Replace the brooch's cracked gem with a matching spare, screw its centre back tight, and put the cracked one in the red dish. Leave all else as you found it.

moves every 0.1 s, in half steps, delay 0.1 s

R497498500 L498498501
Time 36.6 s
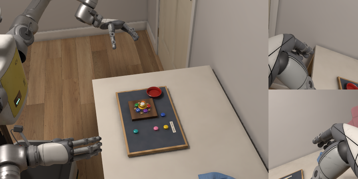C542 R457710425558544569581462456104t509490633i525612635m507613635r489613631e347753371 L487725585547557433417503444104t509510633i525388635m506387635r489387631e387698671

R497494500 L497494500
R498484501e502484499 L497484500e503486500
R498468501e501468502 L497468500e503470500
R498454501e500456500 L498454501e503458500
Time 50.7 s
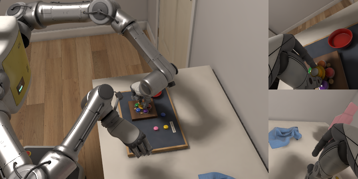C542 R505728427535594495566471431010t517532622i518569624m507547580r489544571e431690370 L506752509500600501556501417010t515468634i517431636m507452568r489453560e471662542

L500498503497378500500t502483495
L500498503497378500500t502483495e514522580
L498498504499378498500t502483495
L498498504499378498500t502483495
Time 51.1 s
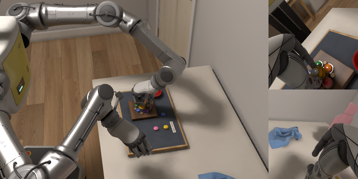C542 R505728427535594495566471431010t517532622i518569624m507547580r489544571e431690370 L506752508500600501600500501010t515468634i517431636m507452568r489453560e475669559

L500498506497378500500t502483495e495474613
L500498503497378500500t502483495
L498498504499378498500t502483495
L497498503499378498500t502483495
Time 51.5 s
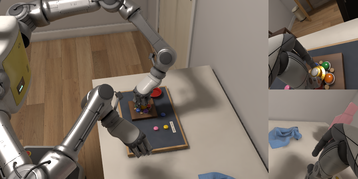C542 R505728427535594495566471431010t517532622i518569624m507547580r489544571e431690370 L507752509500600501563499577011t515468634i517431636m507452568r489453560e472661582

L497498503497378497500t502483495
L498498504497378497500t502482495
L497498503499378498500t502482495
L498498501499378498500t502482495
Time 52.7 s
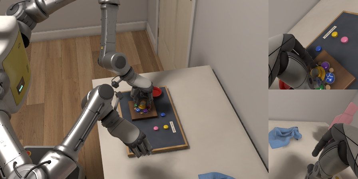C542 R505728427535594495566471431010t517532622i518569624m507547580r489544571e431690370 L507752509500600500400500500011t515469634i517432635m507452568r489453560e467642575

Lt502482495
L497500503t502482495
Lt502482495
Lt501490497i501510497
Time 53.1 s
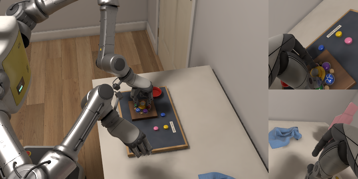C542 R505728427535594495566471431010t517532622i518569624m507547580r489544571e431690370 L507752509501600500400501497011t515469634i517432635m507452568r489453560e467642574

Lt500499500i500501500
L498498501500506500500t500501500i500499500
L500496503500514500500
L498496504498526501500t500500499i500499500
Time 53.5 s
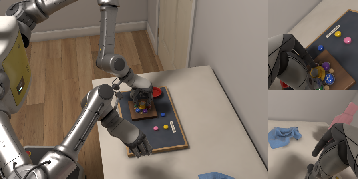C542 R505728427535594495566471431010t517532622i518569624m507547580r489544571e431690370 L507752509501600500400501500014t515471634i517430636m507452568r489453560e467642574

L497496503498546501500t500501500e500520555
L498496501498572501500t499504500i500496500
L498496501498598501500t499505500i500494499m500501506r500502505
L500498503497616500500t500503500r500503507
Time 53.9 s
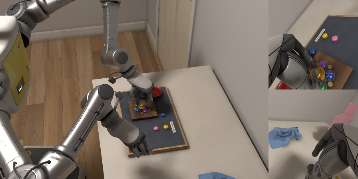C542 R505728427535594495566471431010t517532622i518569624m507547580r489544571e431690370 L506752508499600501412499548019t514474634i517426636m507452569r489454561e466646588

L500498503497622500500i500498500m500500507r500503507
L500496503497624500500m500500506r500501505
L498496501498624501500m500500506r500500504e514506459
L497496500498624501500m500501504r500500503
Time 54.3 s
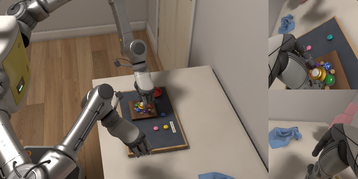C542 R505728427535594495566471431010t517532622i518569624m507547580r489544571e431690370 L507751508501600500483500599021t514475634i517424636m507453578r489456570e466646588

L497498503500624503500m500500502e535568454
L500498503500624503500e539600456
L499502508501622502500
L500500506501622502500e528580407
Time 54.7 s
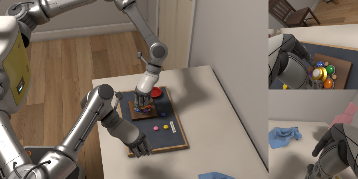C542 R505728427535594495566471431010t517532622i518569624m507547580r489544571e431691370 L507752509501600500566500575020t514475634i517424636m507453580r489456571e472660578

L497496500501624502500i499500500
L497498500503622500500
L496498498503622500500
L497498500503624500500
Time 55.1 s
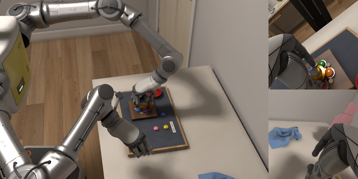C542 R505728427535594495566471431010t517532622i518569624m507547580r489544571e431690370 L507752509501600499600499495021t514475634i516424636m507453580r489456571e474669557

L497496500503624500500
L497496500503622500500
L497496500503624500500e484466453
L497496500502624499500
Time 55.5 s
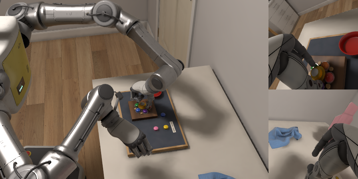C542 R505728427535594495566471431010t517532622i518569624m507547580r489544571e431690370 L507752509499600499559500419021t514475634i516424636m507453580r489456571e472664544

L497496500502624499500
L497496503502624499500
L498496501500624497500e480428507
L497496500499622498500
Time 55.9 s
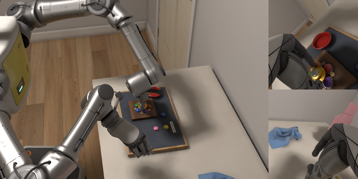C542 R505728427535594495566471431010t517532622i518569624m507547580r489544571e431690370 L507752509500600500484500401021t514475634i516424636m507453580r489456571e469653544

L497496500500622500500
L497498500500622500500
L498498501499622498500e488458563
L497498503499614498500
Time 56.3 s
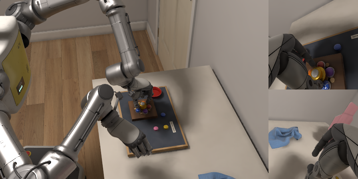C542 R505728427535594495566471431010t517532622i518569624m507547580r489544571e431690370 L507752509500600500408500461021t514475634i516424636m507453580r489456571e465638555

L494498502499596498500
L496500501498574501500
L498500501498552501500
L498500501497532500500e500500521
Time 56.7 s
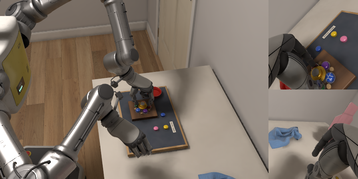C542 R505728427535594495566471431010t517532622i518569624m507547580r489544571e431691370 L506752509500600501401500514021t514475634i516424636m507453580r489456571e464635565

L498498501497514500500
hold
hold
hold
L497500503500500500500t500497500i500504500
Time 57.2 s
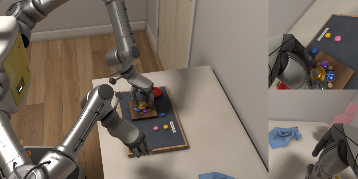C542 R505728427535594495566471431010t517532622i518569624m507547580r489544571e431690370 L507752509500600500403500524021t514475634i516424636m507453580r489456571e464635568

L498500501t501495500i500506500
Lt501495500i500506500
Lt501496500i501506500
Lt500501500i501506500
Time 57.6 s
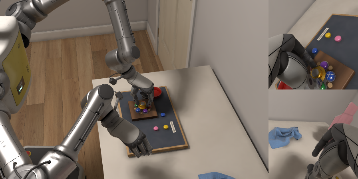C542 R505728427535594495566471431010t517532622i518569624m507547580r489544571e431690370 L507752509500600500403500524013t515471634i516430636m507453580r489456571e464635568

Lt500499500i500502500
Lt500495499i500505498m500500499r500500499
Lt501489497i501509497m500500497r500500497
Lt501487497i501511497m500500496
Lt501488497r500500497
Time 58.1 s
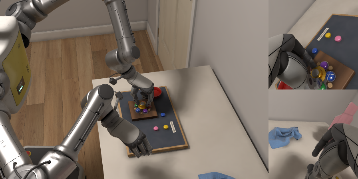C542 R505728427535594495566471431010t517532622i518569624m507547580r489544571e431691370 L507752509500600500403500524012t515470634i516432635m507453579r489456570e464635568

L497498503500492500500t501488497i502511497m500500497r500500497
L497498503500478500500t501488497m500500497r500500497
L498498501500460500500t501488497m500500497r500500497
L498500501500438500500t501489497m500500497r500499497
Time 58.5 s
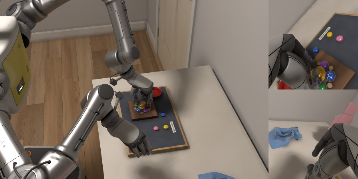C542 R505728427535594495566471431010t517532622i518569624m507547580r489544571e431690370 L507752509500600500401500517011t515470634i517432636m507453574r489456566e464635566

L498500501502416499500t501488497m500500497r500499497
L497498500502398499500e508528424
L497498500500386500500t501488497m500500497r500499498
L498500501500380500500
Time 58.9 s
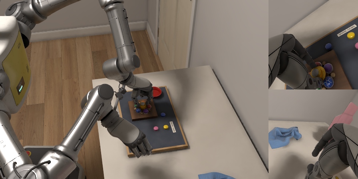C542 R505728427535594495566471431010t517532622i518569624m507547580r489544571e431690370 L507752509500600500408500461011t515470634i517432636m507453571r489455562e465638555

L498500501501378502500
L498500501501378502500t501488497m500499498r500499499
L497498500500380500500e517572467
L497498500500380500500
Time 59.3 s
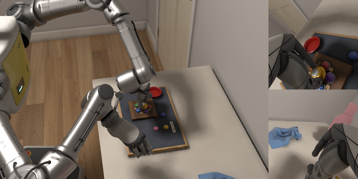C542 R505728427535594495566471431010t517532622i518569624m507547580r489544571e431690370 L507752509500600500472500404011t515470634i517432636m507452568r489454561e468650545

L498498501500378500500
L498500501500378500500
L500500503500380500500
L500500503499380498500
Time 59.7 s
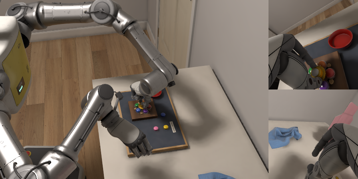C542 R505728427535594495566471431010t517532622i518569624m507547580r489544571e431690370 L506752509500600501556500417011t515469634i517431636m507452567r489454560e472664544

L500500503499380498500e514542559
L500498503497378500500
L500498503497378500500
L498498504497378500500e502492609
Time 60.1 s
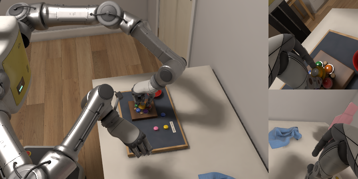C542 R505728427535594495566471431010t517532622i518569624m507547580r489544571e431690370 L506752508500600501600500501011t515469634i517431636m507452567r489454560e475672562

L498498504497378500500
L498498504497378500500
L500498503497378500500
L500498503499378498500e470456594
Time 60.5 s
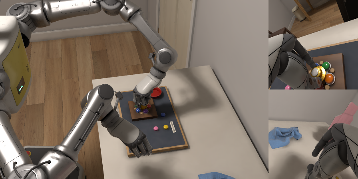C542 R505728427535594495566471431010t517532622i518569624m507547580r489544571e431690370 L507752509500600501563499577011t515469634i517431636m507452567r489454560e472666585

L497498503499376498500
L497498503497378497500
L498498501497378497500
L497498500499378498500
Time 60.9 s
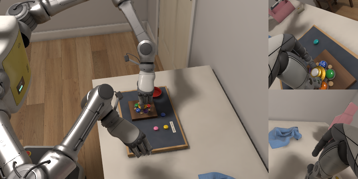C542 R505728427535594495566471431010t517532622i518569624m507547580r489544571e431690370 L507752509499600501480499598011t515469634i517431636m507452567r489454560e466650593

L496496498499378498500
L499496498500378497500e484422384
L500496503502386496500e493460406
L497500508506404498500e503492434
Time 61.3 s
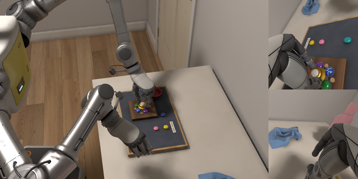C542 R505728427535594495566471431010t517532622i518569624m507547580r489544571e431691370 L507751508499600498412500547012t515470634i517433635m507452567r489454560e463634574

L497502508504424499500e510510457
L495502507504446499500e512520474
L495500504503466497500e509518487
hold
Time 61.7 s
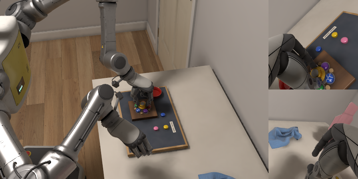C542 R505728427535594495566471431010t517532622i518569624m507547580r489544571e431690370 L507752509500600499400500500011t515470634i517432635m507452567r489454560e465637568

L497498503502496499500
hold
hold
hold
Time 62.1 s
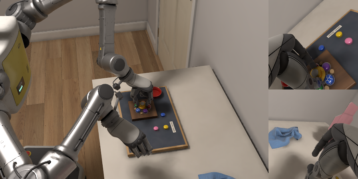C542 R505728427535594495566471431010t517532622i518569624m507547580r489544571e431690370 L507752509500600500400500496011t515470634i517432635m507452567r489454560e465637568

L497498503500502500500t501493499i500506499e505510509
L497498503500504500500t500499500i500501500e507516518
L497498503500510500500t500501500i500500499e507518526
L498498501500520500500i501500500e507522536
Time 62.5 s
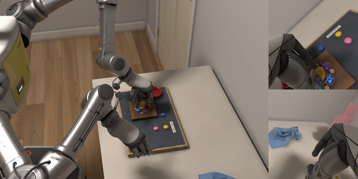C542 R505728427535594495566471431010t517532622i518569624m507547580r489544571e431690370 L506752509500600500400500500013t515471634i517431636m507452567r489454560e466639571

L498496501498538501500t500501500i500499500e508534564
L500496503498560501500t500501500
L500496503497588500500t499504500i500496500
L500498503499610498500t499505500i500494500m500501506r500502505
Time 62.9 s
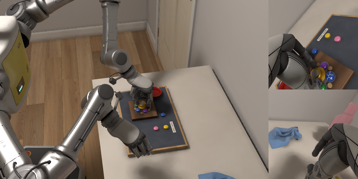C542 R505728427535594495566471431010t517532622i518569624m507547580r489544571e431690370 L507751508500600500405500532015t515472634i517430636m507452567r489454560e466643581

L498498504499622498500r500503507
L498498501497624500500t500501500m499500506r500503507
L498498501498624501500t500499500m499500507r500501505e510512481
L500498503498624501500r500500504
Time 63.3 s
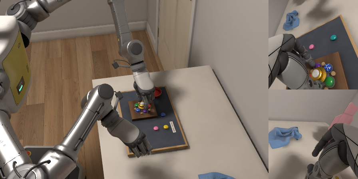C542 R505728427535594495566471431010t517532622i518569624m507547580r489544571e431690370 L507751508501600500463500593022t514476634i517424636m507452574r489457568e465645592

L497500505500624503500m500501504e532558457
L497498503500624503500m500500502e538582452
L497500505501624502500i499500500e537588433
L500500506501622502500e532582412
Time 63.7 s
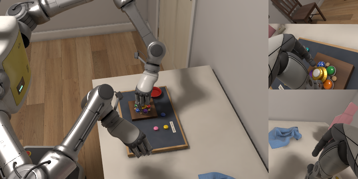C542 R505728427535594495566471431010t517532622i518569624m507547580r489544571e431690370 L507751508501600499550500587020t514475634i517424636m507453579r489457571e470655584

L498500501501622502500m500500501
L497498500503624500500
L497498500503624500500
L497496500503624500500
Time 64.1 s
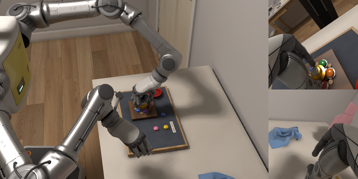C542 R505728427535594495566471431010t517532622i518569624m507547580r489544571e431690370 L507752509501600498599500515021t514475634i516423636m507453580r489457571e475667565

L496496501503624500500
L496496501504624499500
L496498501504622499500
L498498501503622497500
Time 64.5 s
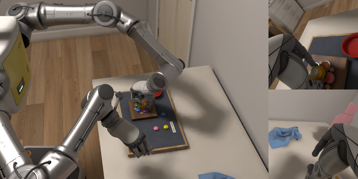C542 R505728427535594495566471431010t517532622i518569624m507547580r489544571e431690370 L507752509500600499573499432021t514475634i516423636m507453580r489457571e473667547

L498496501502624499500
L497496503502624499500
L497496503502624499500
L498496501502624499500
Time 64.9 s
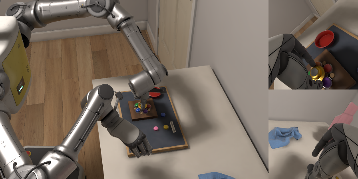C542 R505728427535594495566471431010t517532622i518569624m507547580r489544571e431690370 L507752509499600500493499400021t514475634i516423636m507453580r489457571e469654543

L497496500500624497500
L497496500499622498500
L498496501500622500500e487452556
L498498501500620500500
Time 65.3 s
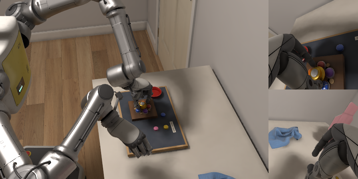C542 R505728427535594495566471431010t517532622i518569624m507547580r489544571e431690370 L507752509500600500417500444021t514475634i516423636m507453580r489457571e465641550

L496500501499604498500
L496500501497584500500
L497500503497560500500e500496543
L498498504499540498500
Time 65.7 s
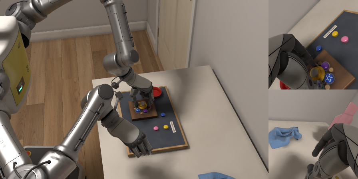C542 R505728427535594495566471431010t517532622i518569624m507547580r489544571e431690370 L507752509500600500401500515021t514475634i516423636m507453580r489457571e464635565

L498498501500520500500
L498498501
hold
hold
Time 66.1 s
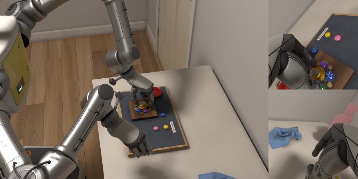C542 R505728427535594495566471431010t517532622i518569624m507547580r489544571e431690370 L507752509500600501403500524021t514475634i516423636m507453580r489457571e463634566

hold
Lt500498500i500503500
Lt501495500i500507500
L498496501t501495500
Lt501495500i500507500
Lt500500499i501507500
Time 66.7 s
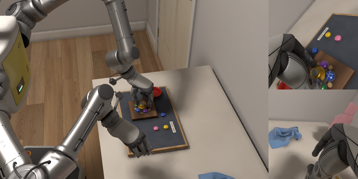C542 R505728427535594495566471431010t517532622i518569624m507547580r489544571e431690370 L507752509500600500403500523013t515471634i516429636m507453580r489457571e463634566

Lt500499499i500503499
Lt501494499i501506498m500500499r500500499
Lt501489498i501509497m500500497r500500497
L497498503500498500500t501487497i502511496
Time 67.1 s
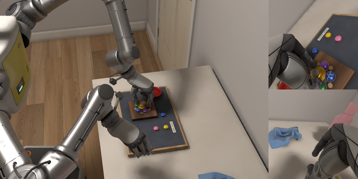C542 R505728427535594495566471431010t517532622i518569624m507547580r489544571e431690370 L507752509500600500403500523012t515471634i517432636m507453580r489457570e463634566

L497498503499486498500t501488497m500500496r500500497
L497498503499468498500t501488497i502512496m500500497r500500497
L497498500500446500500t501488497i501512497m500500497r500500497
L498498501500426500500t501488497m500500497r500500497
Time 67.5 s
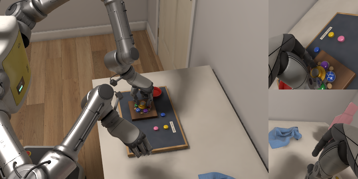C542 R505728427535594495566471431010t517532622i518569624m507547580r489544571e431690370 L507752509500600500401500512011t515470634i517432635m507453576r489457567e464634565

L498500501500404500500e506524431
L498500501501388502500t501488497m500500497r500499497
L497498500503382500500
L497498500501380502500t501488497m500500497r500499498
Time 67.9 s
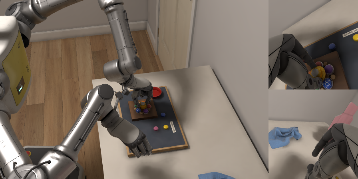C542 R505728427535594495566471431010t517532622i518569624m507547580r489544571e431690370 L507752509500600500420500440011t515470634i516432636m507453572r489456563e465641549

L498498501500378500500
L497500503500378500500t501488497m500499497r500499499e518572463
L497500503500380500500
L498498501500380500500
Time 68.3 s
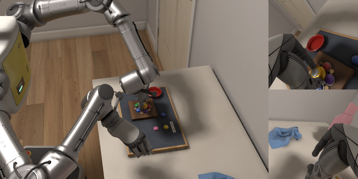C542 R505728427535594495566471431010t517532622i518569624m507547580r489544571e431690370 L507752509500600500485500401011t515470634i516432636m507452569r489455561e468651543

L498498501500378500500t501488497r500499499
L500500503500378500500t501488497
L500500503498380501500t501489497
L500500503497380500500t501489497e516548552
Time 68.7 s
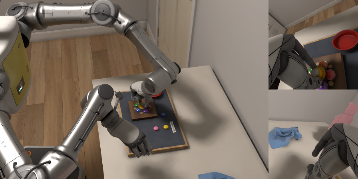C542 R505728427535594495566471431010t517532622i518569624m507547580r489544571e431690370 L506752509500600501574500433011t515469634i516432636m507452568r489454560e473669547

L500500503499378498500t501489497
L500498503499378498500t501489497i502513496
L498498504497380500500t501489497
L498498504497378500500t501489497
